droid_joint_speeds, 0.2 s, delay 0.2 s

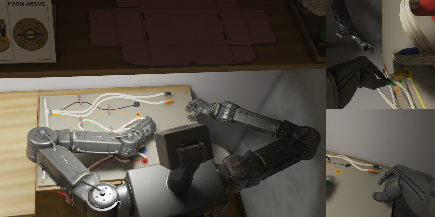R joints 83 84 -101 130 51 -31 84, 454 -231 52, 8 57 -82, 99 -14 0, 13, tips 12 21 105, 13 58 106, 6 36 62, -8 34 56, -18 33 50. L joints 78 34 -105 132 2 -54 24, 439 -38 52, 79 -7 -61, 0 99 -12, 0, tips 8 -31 105, 15 -43 106, 6 -37 56, -8 -35 49, -18 -35 45. Torso joints 688. Base. Camera -323 307 1385, 50 -27 -82, -28 -95 14

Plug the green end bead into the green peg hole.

[0.00, 0.00, 0.00, 0.00, 0.00, 0.00, 0.00, 0.84, 0.000, 0.000, 0.000, 0.000, 0.000, 0.000, 0.000, 0.000, 0.000, 0.000, 0.000, 0.000, 0.000, 0.000, 0.000, -0.05, 0.00, -0.01, -0.02, -0.06, 0.01, 0.01, 1.00, 0.000, 0.000, 0.000, 0.000, 0.000, 0.000, 0.000, 0.000, 0.000, 0.000, 0.000, 0.000, 0.000, 0.000, 0.000, 0.000, 0.000, 0.000, 0.00]
